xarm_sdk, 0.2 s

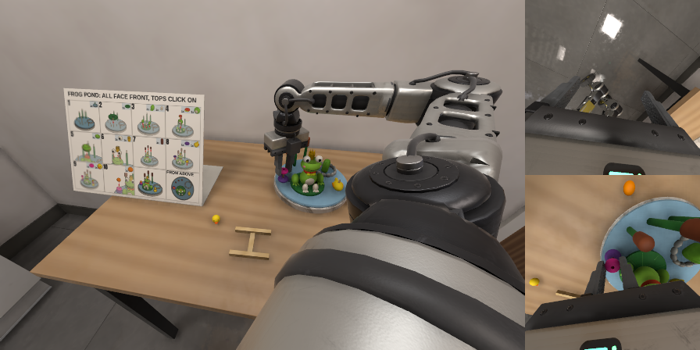R 305 -457 72, 0 0 -100, -44 -90 0, 26. L 380 310 132, 0 0 -100, 70 -71 0, 110. Base. Head -53 39. Camera 91 -68 409, 46 -62 -63, -80 -60 0
right.set_servo_cartesian([304.6, -457.3, 71.8, 179.9, 0.1, -26.3])
right.set_gripper_position(197)
left.set_servo_cartesian([380.0, 310.4, 132.4, 179.9, -0.2, 44.6])
left.set_gripper_position(850)
base.move(0.0, 0.0, 0.0)
head.move(-53.1, 39.4)

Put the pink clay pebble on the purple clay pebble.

right.set_servo_cartesian([304.7, -457.3, 67.5, 179.9, 0.1, -26.3])
right.set_gripper_position(114)
left.set_servo_cartesian([380.1, 310.4, 132.7, 179.9, -0.1, 44.6])
head.move(-53.0, 39.4)
